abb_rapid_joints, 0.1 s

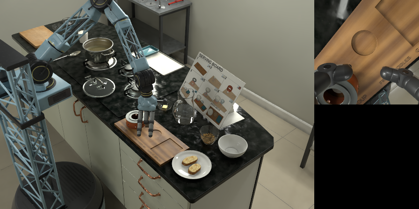R joints 16 49 -57 114 61 47 38, 382 -527 96, 5 -7 -100, -83 -56 -1, 43, tips 0 -34 157, 30 125 157, 0 32 160, -30 125 157. Torso joints 591. Base. Camera -680 -1660 1367, 56 57 -60, 71 -70 0
MoveAbsJ [16.3,49.1,-56.6,114.1,61.2,46.9,37.9], vmax, fine, tool0;
g_MoveTo 42.8;
Set_thumb [0.0,-34.1,157.5];
Set_index [30.3,124.8,156.9];
Set_middle [0.0,32.0,160.2];
Set_ring [-30.3,125.1,156.6];
Set_torso [591.0];
Set_base [0.0,0.0,0.0];

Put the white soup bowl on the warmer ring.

MoveAbsJ [20.1,50.5,-55.4,108.1,62.4,47.0,38.4], vmax, fine, tool0;
Set_thumb [0.0,-34.0,157.5];
Set_index [30.3,123.9,157.7];
Set_middle [0.0,31.9,160.2];
Set_ring [-30.3,125.5,156.7];
